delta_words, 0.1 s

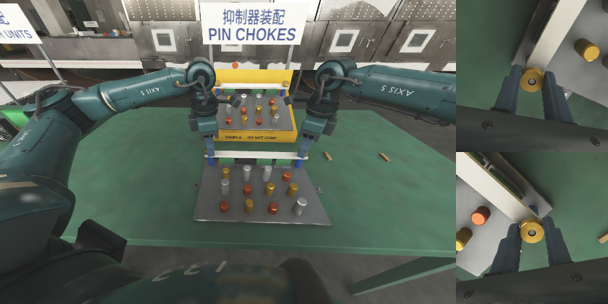R 227 292 353, 0 100 0, 57 1 82, 27. L -55 293 363, 2 100 -1, 21 -1 -98, 25. Base. Head 23 40. Camera 1218, 0 64 77, 100 0 0

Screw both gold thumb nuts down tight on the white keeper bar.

R near 1 cw 27 tipright 1 close 26 L left 2 tipaway 1 cw 27 close 25 B500500500
